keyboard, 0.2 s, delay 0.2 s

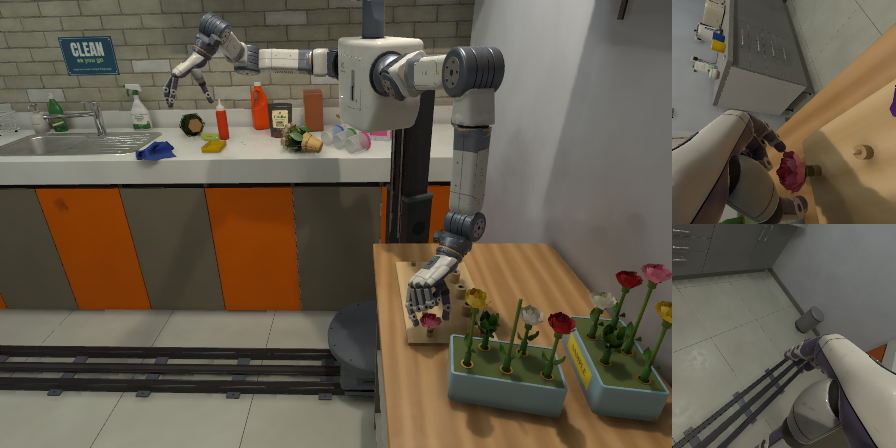R -446 230 1306, 0 100 0, -92 0 -39, 96, tips 15 -12 123, 21 106 124, 4 106 125, -13 107 122, -28 104 102. L 195 608 740, 11 89 -45, 97 1 25, 36, tips 15 -12 124, 15 -82 125, 6 -44 74, -10 -40 66, -22 -39 59. Camera 670, -1 45 89, 100 2 0

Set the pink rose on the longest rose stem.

L> x12 thumb 1 3 0 index 0 -3 0
